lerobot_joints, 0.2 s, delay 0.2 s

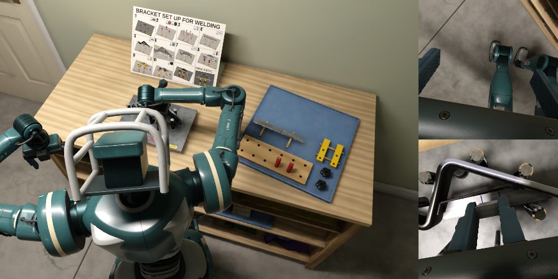R joints 90 32 -91 104 -112 94 105, 500 -137 92, 31 -20 -93, -55 -84 -1, 24. L joints 101 69 -88 127 -79 98 -121, 347 269 156, 0 0 -100, 0 -100 0, 110. Torso joints 370. Base. Camera -363 -70 1200, 52 -17 -84, -29 -96 1
{"right_j1.pos": 89.7, "right_j2.pos": 31.7, "right_j3.pos": -91.4, "right_j4.pos": 103.9, "right_j5.pos": -111.7, "right_j6.pos": 94.1, "right_j7.pos": 105.1, "right_grip.pos": 22, "left_j1.pos": 101.4, "left_j2.pos": 69.4, "left_j3.pos": -88.1, "left_j4.pos": 127.2, "left_j5.pos": -79.2, "left_j6.pos": 97.6, "left_j7.pos": -121.5, "left_grip.pos": 100, "t1.pos": 370.1, "forward.pos": 0.0, "left.pos": 0.0, "turn_left.pos": 0.0}

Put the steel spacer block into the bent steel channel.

{"right_j1.pos": 89.0, "right_j2.pos": 31.9, "right_j3.pos": -91.8, "right_j4.pos": 103.8, "right_j5.pos": -112.4, "right_j6.pos": 93.4, "right_j7.pos": 105.1, "right_grip.pos": 0, "left_j1.pos": 101.4, "left_j2.pos": 69.4, "left_j3.pos": -88.1, "left_j4.pos": 127.2, "left_j5.pos": -79.2, "left_j6.pos": 97.5, "left_j7.pos": -121.5, "left_grip.pos": 100, "t1.pos": 370.1, "forward.pos": 0.0, "left.pos": 0.0, "turn_left.pos": 0.0}
